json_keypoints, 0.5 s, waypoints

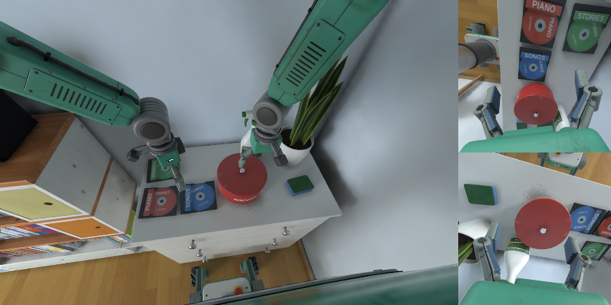R 423 -157 221, 1 0 -100, 1 100 0, 104. L 433 112 210, 0 0 -100, 94 35 0, 116. Base. Head -9 52. Camera 119 -11 684, 61 -9 -79, -15 -99 0
{"right": {"points": [422.4, -156.5, 340.9, 422.6, -218.9, 221.0, 423.8, -94.5, 220.8]}, "left": {"points": [433.0, 111.9, 330.1, 496.8, 136.5, 210.4, 369.8, 88.4, 209.9]}, "base": [0.0, 0.0, 0.000], "head": [-0.150, 0.902]}

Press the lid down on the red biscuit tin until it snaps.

{"right": {"points": [421.2, -157.0, 342.8, 420.7, -225.4, 223.1, 422.0, -89.6, 222.6]}, "left": {"points": [433.5, 111.8, 329.9, 497.2, 136.5, 210.2, 370.2, 88.4, 209.7]}, "base": [-0.1, 0.0, 0.000]}
